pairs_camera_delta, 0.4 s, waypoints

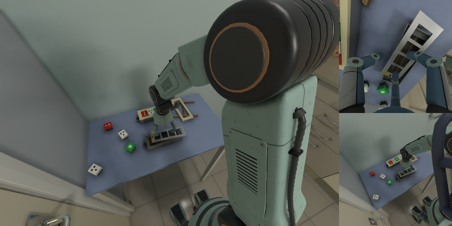R -30 83 671, -1 63 78, 24 76 -61, 59, tips 0 -38 147, 33 18 146, -32 19 147. Base. Camera 630, 0 -66 -76

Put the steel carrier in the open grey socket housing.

position x=+0 y=+14 z=+16 rotation rx=-0.1 ry=+0.5 rz=+0.0 grip=-1 thumb thumb_x=+0 thumb_y=+0 thumb_z=+0 index index_x=+0 index_y=+0 index_z=+0 middle middle_x=+0 middle_y=+1 middle_z=+0
